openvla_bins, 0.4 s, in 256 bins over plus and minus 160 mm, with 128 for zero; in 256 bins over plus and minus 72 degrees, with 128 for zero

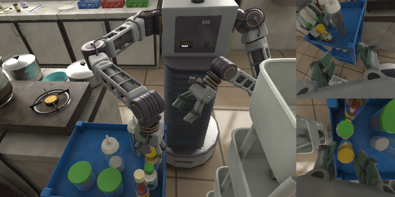R 10 192 665, 5 74 67, -92 -23 32, 64. L 147 55 774, -61 74 29, -40 -60 69, 78. Camera 1500, -6 -74 -67

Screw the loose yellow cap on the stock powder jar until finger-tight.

126 103 106 128 128 128 146 128 128 128 128 128 128 177
